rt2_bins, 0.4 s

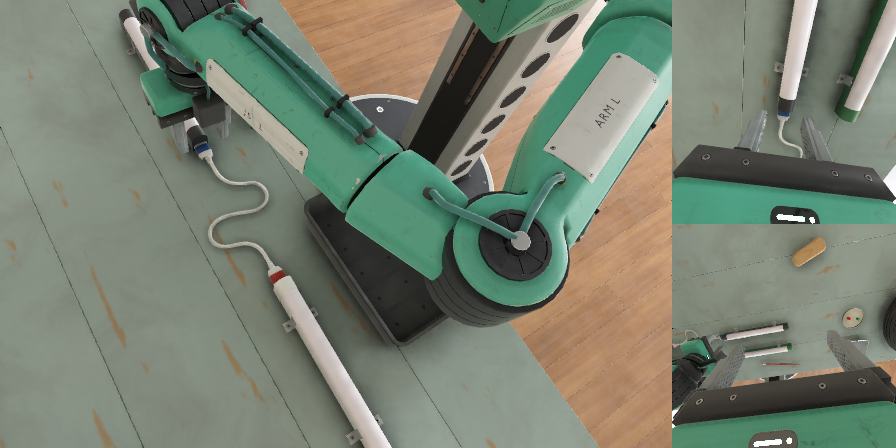R 644 -216 1137, 0 0 -100, 0 -100 0, 110. L 555 45 869, 0 1 -100, -100 1 0, 46. Camera 703 431 1464, -36 -29 -89, -84 52 17

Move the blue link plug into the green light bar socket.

0 128 128 128 128 128 128 0 128 129 121 128 128 127 163
